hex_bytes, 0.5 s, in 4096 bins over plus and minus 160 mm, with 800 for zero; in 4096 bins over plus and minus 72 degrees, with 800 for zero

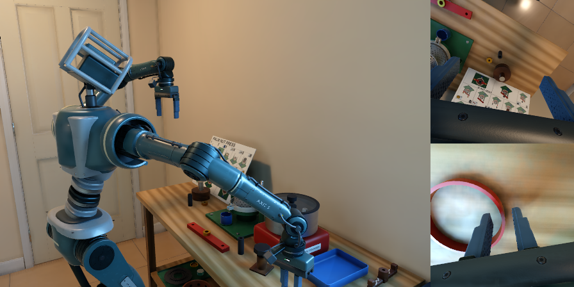R 203 609 816, 0 100 0, -72 0 69, 28. L -207 179 1396, 0 100 0, -71 0 70, 110. Base. Camera 640, 0 22 98, 100 2 0

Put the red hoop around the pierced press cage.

8057FF877800800800FFF800800800800800800000800800800
